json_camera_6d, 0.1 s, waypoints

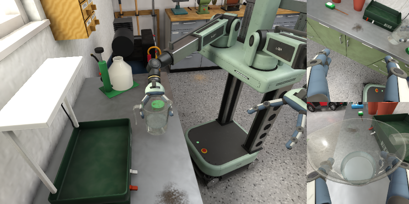R 12 52 807, 5 93 -36, -100 5 -1, 109, tips 0 -67 146, 12 60 147, -12 58 147. L 373 78 581, -67 70 25, -44 -65 63, 126, tips 0 75 145, 12 -74 147, -12 -74 147. Camera 1537, -4 -79 -62
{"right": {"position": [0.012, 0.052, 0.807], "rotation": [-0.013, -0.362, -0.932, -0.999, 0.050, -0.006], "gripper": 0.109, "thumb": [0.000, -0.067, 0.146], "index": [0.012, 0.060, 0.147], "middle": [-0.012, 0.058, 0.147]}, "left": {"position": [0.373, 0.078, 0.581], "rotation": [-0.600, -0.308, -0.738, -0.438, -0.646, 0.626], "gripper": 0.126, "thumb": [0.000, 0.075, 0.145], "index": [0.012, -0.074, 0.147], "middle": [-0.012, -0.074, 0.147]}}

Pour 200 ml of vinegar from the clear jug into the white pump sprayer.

{"right": {"position": [0.006, 0.021, 0.820], "rotation": [-0.062, -0.334, -0.940, -0.995, -0.053, 0.085], "gripper": 0.095, "thumb": [0.000, -0.025, 0.146], "index": [0.012, 0.028, 0.147], "middle": [-0.012, 0.025, 0.146]}, "left": {"position": [0.373, 0.077, 0.582], "rotation": [-0.600, -0.308, -0.738, -0.438, -0.645, 0.626], "gripper": 0.126, "thumb": [0.000, 0.075, 0.145], "index": [0.012, -0.074, 0.147], "middle": [-0.012, -0.074, 0.147]}}
